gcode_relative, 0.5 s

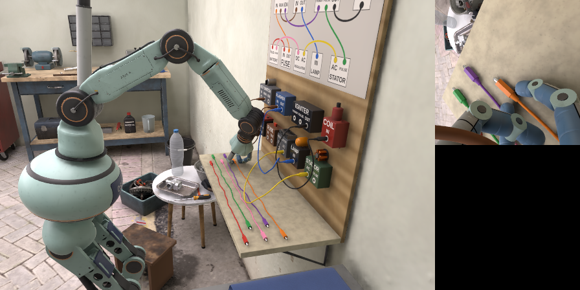R 518 116 21, -11 56 -82, 13 -81 -57, 29, tips 0 28 102, 17 10 147, -17 9 146. Base. Camera 329 -1035 547, 9 92 -37, 100 -9 1

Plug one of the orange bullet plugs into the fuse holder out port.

G91 G1 X0.1 Y0.2 Z-6.8 A0.0 B0.0 C0.0 S31.2
M100 (index) 1.6 5.6 2.9
M100 (middle) 1.2 4.0 2.7
